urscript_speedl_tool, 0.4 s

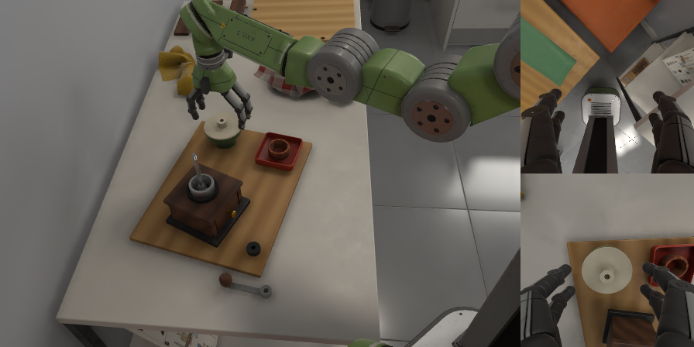R -145 735 825, 0 100 0, 94 0 -35, 103, tips 18 -59 147, 18 59 147, -18 59 147, -18 -59 147. L 76 686 119, 0 100 0, -60 0 80, 126, tips 18 74 147, 18 -74 147, -18 -74 147, -18 74 147. Base. Camera 832, -5 76 65, 100 7 0

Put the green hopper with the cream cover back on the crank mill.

speedl(in_tool([0.000, -0.001, 0.076, 0.00, 0.00, 0.00]), a=5) # right
rq_move(84) # right
set_thumb([0.000, 0.031, 0.001]) # right
set_index([0.000, -0.025, 0.000]) # right
set_middle([0.000, -0.026, 0.000]) # right
set_ring([0.000, 0.025, 0.000]) # right
speedl(in_tool([0.000, 0.000, 0.000, 0.00, 0.00, 0.00]), a=5) # left
rq_move(0) # left
set_thumb([0.000, 0.000, 0.000]) # left
set_index([0.000, 0.000, 0.000]) # left
set_middle([0.000, 0.000, 0.000]) # left
set_ring([0.000, 0.000, 0.000]) # left
set_base([0.000, 0.000, 0.000])
